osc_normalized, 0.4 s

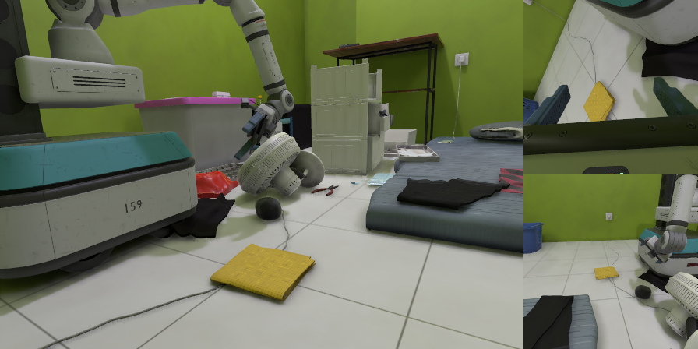R 298 -326 230, -87 6 -49, 42 60 -68, 110. Camera -417 -866 309, 81 55 -19, 55 -83 -5

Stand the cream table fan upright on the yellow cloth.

[0.014, 0.032, -0.047, -0.015, -0.073, -0.284, -1.00]
